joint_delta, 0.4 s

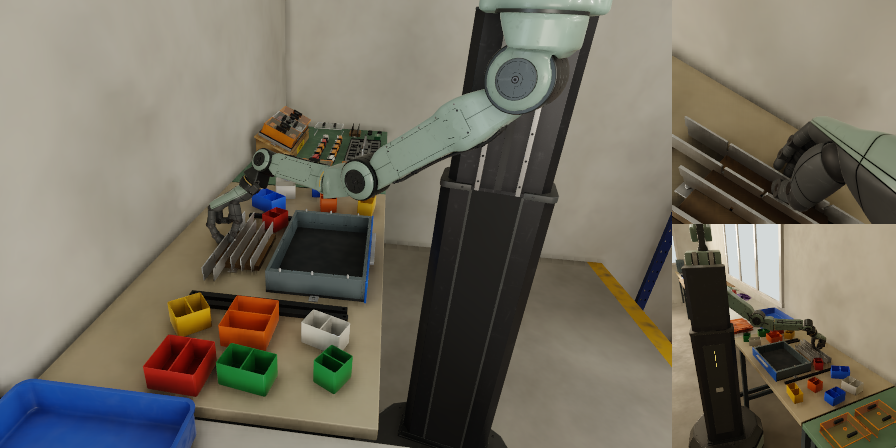R joints 108 45 45 28 -63 -36, -40 -727 45, 15 4 -99, 24 -97 0, 13, tips 19 40 148, 31 72 150, 8 72 150, -13 48 80. Torso joints 677. Base. Camera 933 -50 653, -85 -29 -43, -34 94 4

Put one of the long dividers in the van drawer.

R500500500500500500488t500505501i500491500m500492500r500500500 B500500500
